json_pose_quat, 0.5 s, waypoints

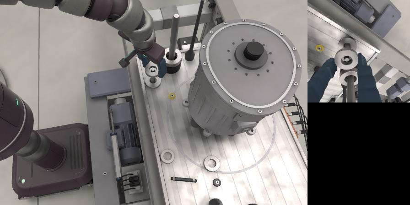R 657 96 109, 8 21 -97, -69 72 10, 64. Camera 577 -437 906, 8 41 -91, 98 -19 0
{"arm": {"position": [0.657, 0.096, 0.109], "rotation": [0.078, -0.367, 0.923, 0.083], "gripper": 0.064}}

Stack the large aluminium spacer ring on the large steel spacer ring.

{"arm": {"position": [0.657, 0.094, 0.041], "rotation": [0.078, -0.370, 0.922, 0.081], "gripper": 0.051}}
